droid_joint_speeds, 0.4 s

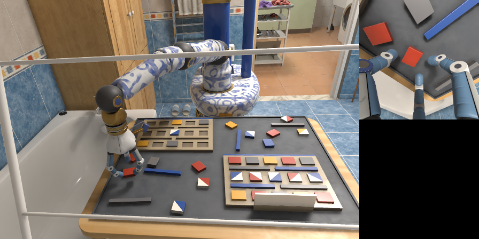R joints 20 69 -24 32 23 81 -50, 645 -285 48, 0 1 -100, 96 29 1, 54, tips 0 -52 146, 23 13 147, -23 13 146. Torso joints 471. Base. Camera 1232 -4 593, -84 -14 -52, -12 99 -8

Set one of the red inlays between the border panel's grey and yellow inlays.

[0.00, 0.04, 0.01, 0.07, 0.00, -0.11, -0.02, 0.71, 0.000, 0.031, 0.000, -0.010, -0.005, -0.001, 0.010, -0.005, 0.000, 0.000, 0.000, 0.000, 0.000]
